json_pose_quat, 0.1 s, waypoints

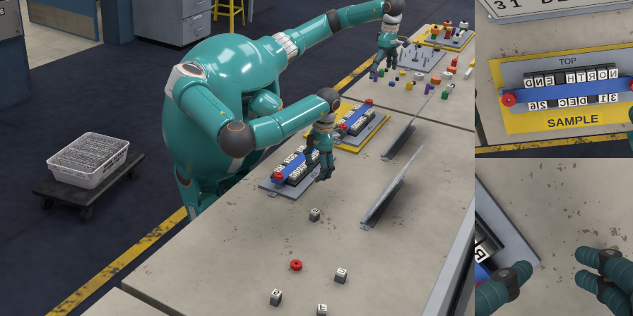R 410 -56 110, -2 -1 -100, 94 -33 -1, 36, tips 0 -27 145, 12 26 146, -12 26 146. L 276 517 248, 1 0 -100, 3 -100 0, 126, tips 0 75 145, 12 -74 147, -12 -74 147. Base. Camera 1148 -1241 954, -57 64 -51, 73 68 4
{"right": {"position": [0.410, -0.056, 0.110], "rotation": [0.000, -0.816, -0.578, 0.010], "gripper": 0.036, "thumb": [0.000, -0.027, 0.145], "index": [0.012, 0.026, 0.146], "middle": [-0.012, 0.026, 0.146]}, "left": {"position": [0.276, 0.517, 0.248], "rotation": [0.000, 1.000, 0.013, 0.003], "gripper": 0.126, "thumb": [0.000, 0.075, 0.145], "index": [0.012, -0.074, 0.147], "middle": [-0.012, -0.074, 0.147]}, "base": [0.000, 0.000, 0.000]}

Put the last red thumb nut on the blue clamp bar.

{"right": {"position": [0.427, -0.086, 0.105], "gripper": 0.038, "thumb": [0.000, -0.028, 0.145], "middle": [-0.012, 0.025, 0.146]}}
